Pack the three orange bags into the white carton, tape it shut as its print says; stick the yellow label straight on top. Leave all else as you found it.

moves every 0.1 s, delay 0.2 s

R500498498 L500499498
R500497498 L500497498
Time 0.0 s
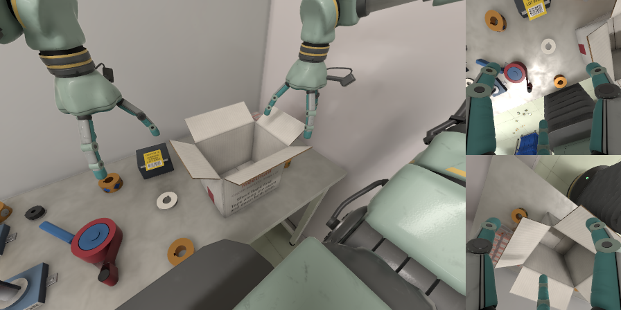C542 R545565361500600500419500441142t500418647i571541647m429541647e590490308 L437561325500600500581500559142t500582647i571459647m429459647e404509263 E464542

R500492499e498494503 L500492498e501495502
R500485499e498487503 L500485498e501487502
R500477498e498479503 L500477498e501480502
R500471498e498475502 L499472498e502475501
R500469498e497473501 L499469498e503473501
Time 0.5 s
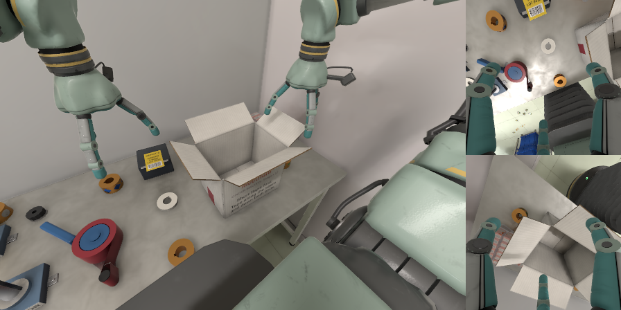C542 R545565361500600500419500441142t500418647i571541647m429541647e589490307 L438560324500600500581500559142t500582647i571459647m429459647e404508263 E464542

R499469498e497474502 L500470498e503474501
R499473498e498476503 L500474499e502477502
R500475499e498477503 L500476499e501477502
R500475499e498476503 L500476499e501477502
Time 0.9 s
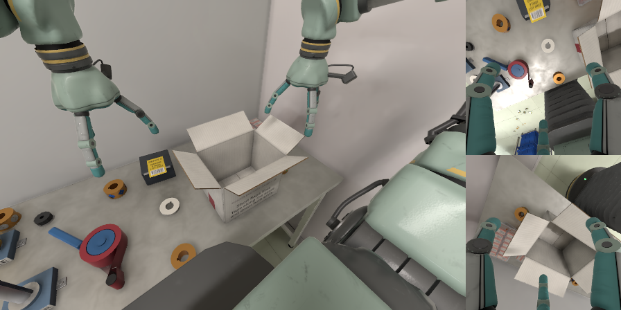C542 R545563361500600500419500441142t500418647i571541647m429541647e589489307 L437559324500600500581500559142t500582647i571459647m429459647e405506262 E464542

R500474498e498476503 L500474498e501476502
R500474498e499476503 L500474498e501477502
R500474498e498476503 L500473498e501476502
R500474498e498475503 L500474498e501476502
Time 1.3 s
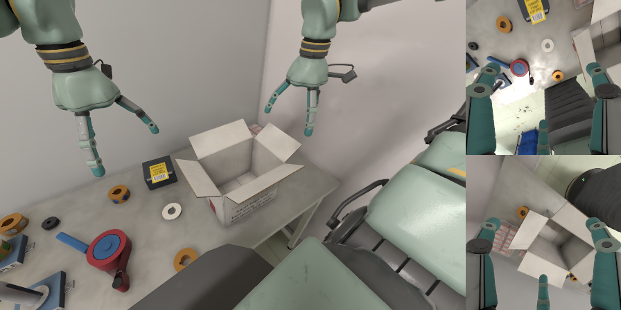C542 R545564361500600500419500441142t500418647i571541647m429541647e589490307 L437559325500600500581500559142t500582647i571459647m429459647e405507262 E464542

R500473498e498475503 L500474498e501476502
R500474498e498475503 L500475498e501476502
R500476498e499476504 L499477498e500478502
R500481498e500478506 L499481498e498480503
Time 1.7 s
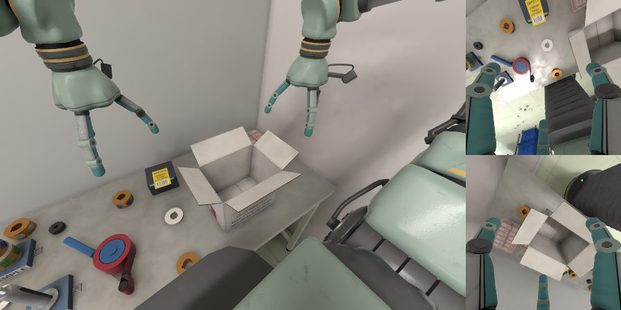C542 R545564361500600500419500441142t500418647i571541647m429541647e589489307 L438559325500600500581500559142t500582647i571459647m429459647e405506262 E464542

R500487498 L499488498
hold
L500499498
hold
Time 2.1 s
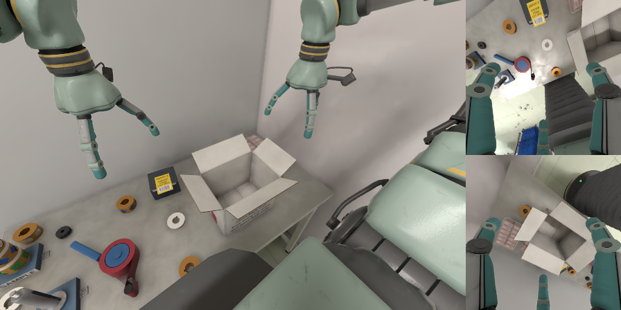C542 R545566361500600500419500441142t500418647i571541647m429541647e590491308 L437561325500600500581500559142t500582647i571459647m429459647e404509263 E464542

hold
hold
R499498498
E510503
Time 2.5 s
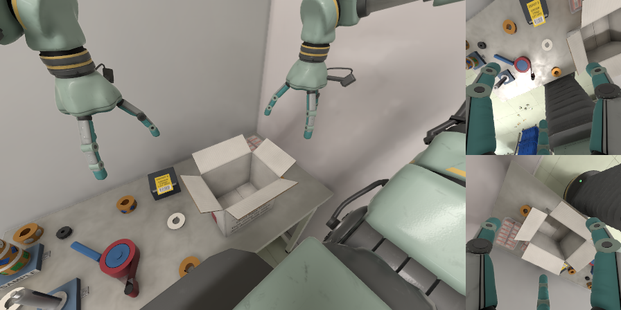C542 R545565361500600500419500441142t500418647i571541647m429541647e590490307 L437561324500600500581500559142t500582647i571459647m429459647e404509262 E464542

E534509
E563516
E581520
R500498498 E577519
E552513
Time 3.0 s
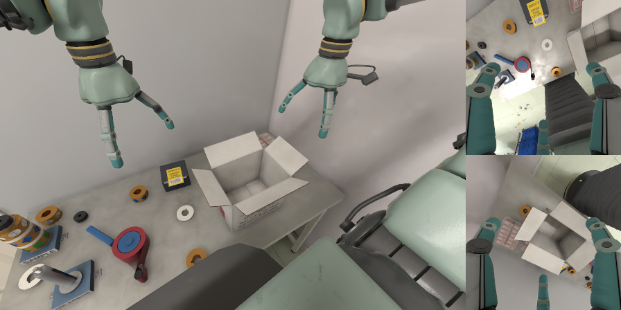C545 R565565352500600500411500455142t500418647i571541647m429541647e601490293 L453560334500600500589500545142t500582647i571459647m429459647e410508278 E473545

hold
hold
hold
hold
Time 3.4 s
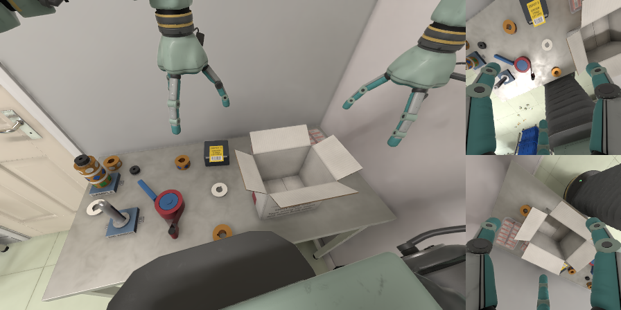C548 R591563335500600500403500476142t500418647i571541647m429541647e612489269 L477559342500600500597500525142t500582647i571459647m429459647e423507297 E486548

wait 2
R504502497500498500500 L495498491
R511508495500495500500 L490498482
R521517493500491500500 L482498470
R530523490501488500500 L476498460
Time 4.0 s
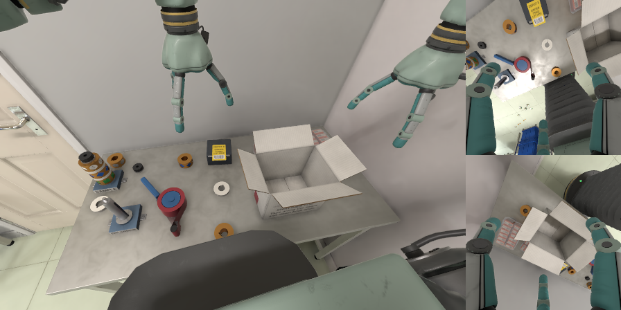C548 R592564334500600499403500475142t500418647i571541647m429541647e614489268 L477559341500600500597500524142t500582647i571459647m429459647e421506296 E486548

R538529489501485500500 L472498453
R541532488501484500500 L471498451500500500500
R543534488500483499500 L472498451
R543534488500483499500 L473499454500500500500
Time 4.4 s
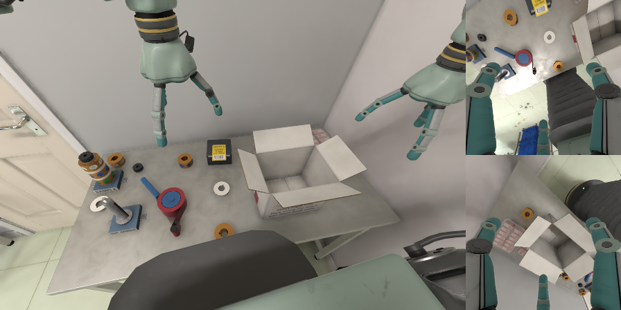C548 R602572332500600500407500463142t500418647i571541647m429541647e620495265 L470558329500600500597500524142t500582647i571459647m429459647e411506292 E486548

R541533489500483499500 L477499462
R538530489500484499500 L482499471
R530523491500488499500 L490499483
R521516493500492499500 L495499492500500500500
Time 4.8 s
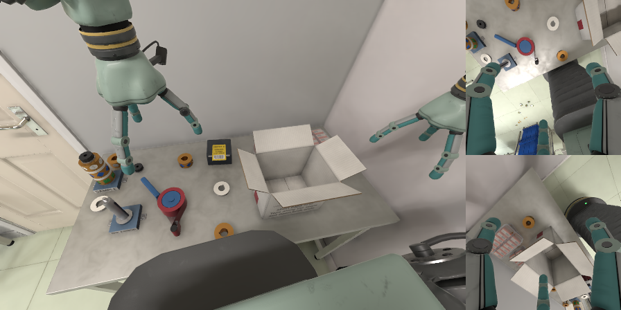C548 R619586328499600500419500442142t500418647i571541647m429541647e628505261 L460558313500600501597500524142t500582647i571459647m429459647e395506282 E486548

R510508496
R503502498501498500500
hold
R499498498
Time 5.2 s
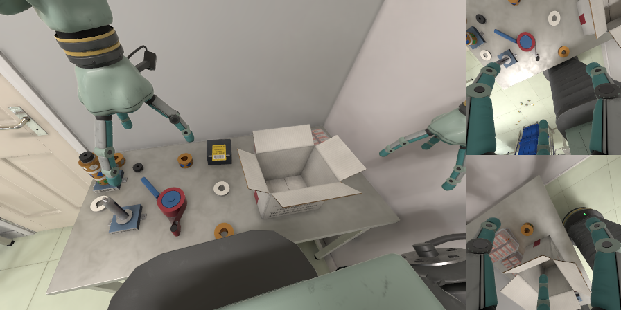C548 R626592326500600500425500434142t500418647i571541647m429541647e629508260 L458558310500600501597500524142t500582647i571459647m429459647e394506281 E486548

hold
hold
hold
R499497498 L500498498
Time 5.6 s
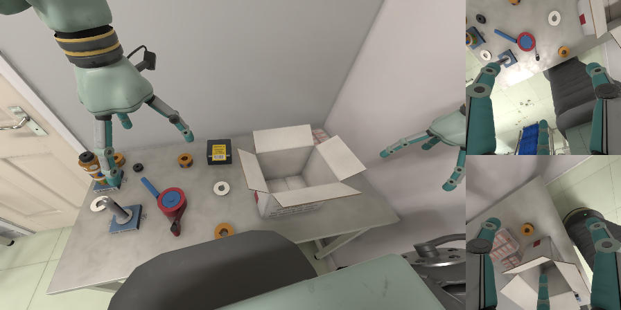C548 R627592326500600501425500434142t500418647i571541647m429541647e630508259 L458558310500600501597500524142t500582647i571459647m429459647e394506281 E486548

L499498497
hold
hold
R499498498
R499498498
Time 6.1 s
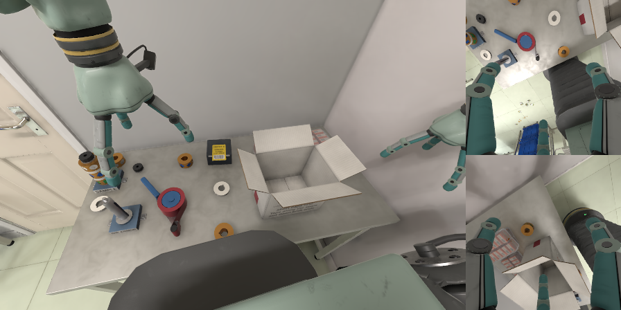C548 R627592326500600501425500434142t500418647i571541647m429541647e630508259 L458558309500600501597500524142t500582647i571459647m429459647e394506281 E486548

hold
B500500502
B498498508
B494495518
B491492529
R501498497500500500500 B488489539
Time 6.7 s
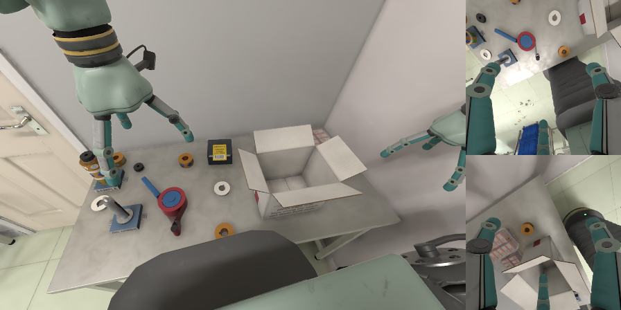C548 R627592326500600501425500434142t500418647i571541647m429541647e630507259 L458558309500600501597500524142t500582647i571459647m429459647e394506279 E486548

B485486549
B483484557
B481482564
B479481570
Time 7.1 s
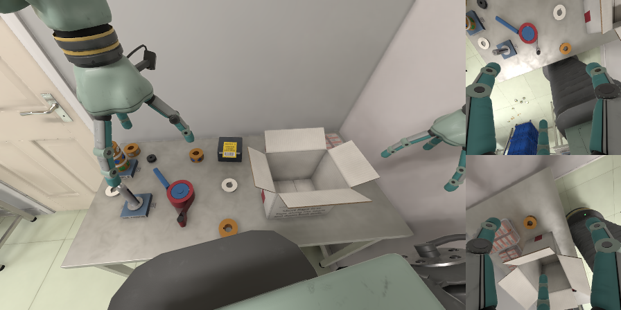C548 R627591326500600501425500434142t500418647i571541647m429541647e630507261 L459558309500600501597500524142t500582647i571459647m429459647e394506278 E486548

B478479575
B478478578
B477477580
B477477580
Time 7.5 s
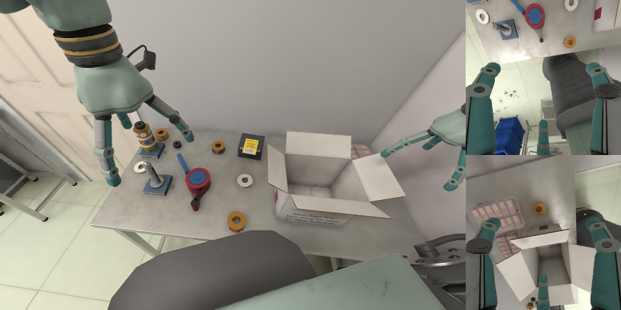C548 R627591326500600501425500434142t500418647i571541647m429541647e630508262 L459558309500600501597500524142t500582647i571459647m429459647e394506277 E486548

B478478578
B479479575
B479480570
B481482565
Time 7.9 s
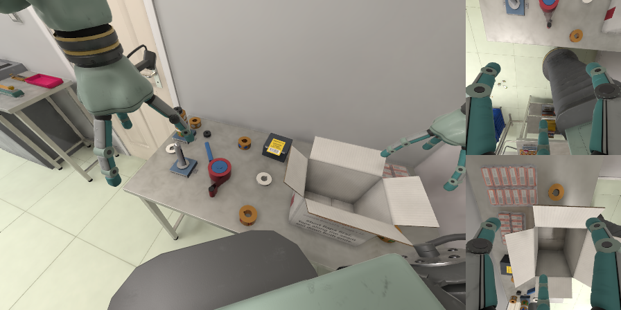C548 R627592326500600501425500434142t500418647i571541647m429541647e630508262 L459558310500600501597500524142t500582647i571459647m429459647e394506278 E486548

B483485557
B486487549
B488489540
B491492530
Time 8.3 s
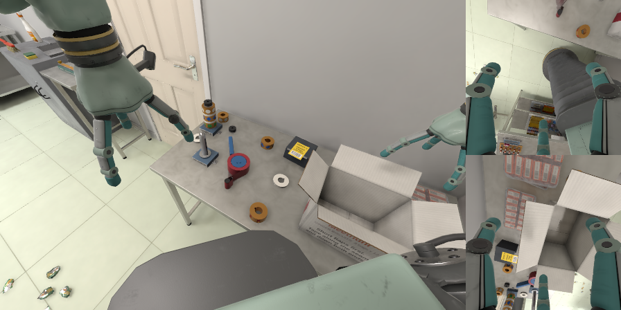C548 R626592326500600500425500434142t500418647i571541647m429541647e629507261 L458558310500600501597500524142t500582647i571459647m429459647e393506279 E486548

R499499499 B494495519
hold
hold
hold
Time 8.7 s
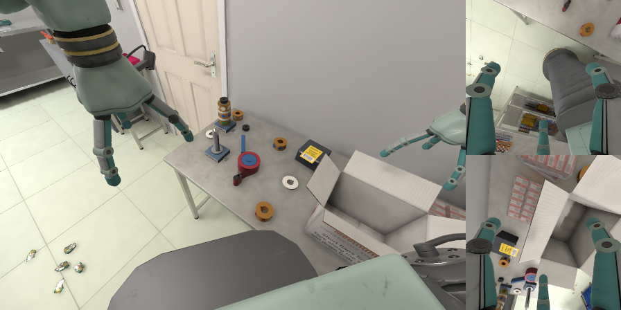C548 R626592326500600500425500434142t500418647i571541647m429541647e629507260 L458558310500600501597500524142t500582647i571459647m429459647e393506281 E486548

hold
L500498498
hold
hold
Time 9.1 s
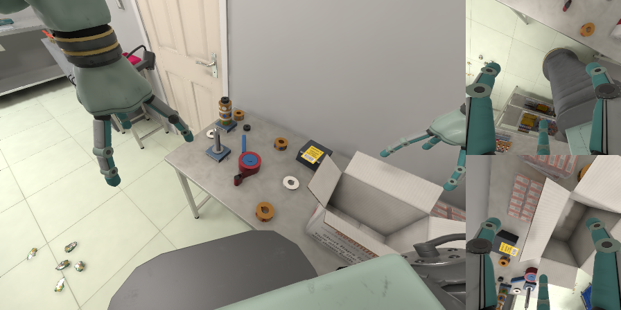C548 R626592326500600500425500434142t500418647i571541647m429541647e630507259 L458558309500600501597500524142t500582647i571459647m429459647e394506281 E486548

hold
hold
E499500
E486499
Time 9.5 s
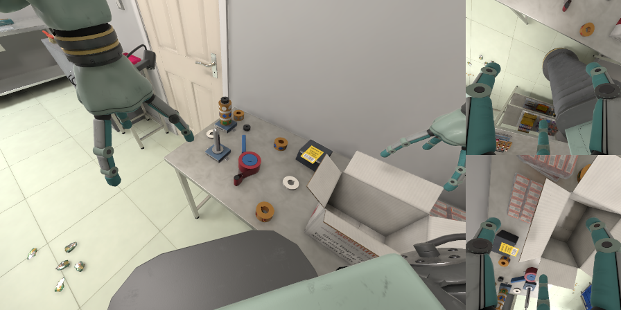C548 R626592326500600501425500434142t500418647i571541647m429541647e629507259 L458558310500600501597500524142t500582647i571459647m429459647e394506281 E486548

E460497
E426494
E394492
E370490
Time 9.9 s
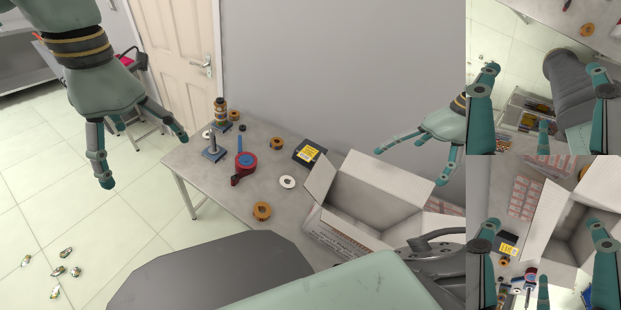C548 R617592337500600501431500427142t500418647i571541647m429541647e626508271 L451558305500600501595500533142t500582647i571459647m429459647e390506271 E481548

E359490
E363490
E380491
E409493
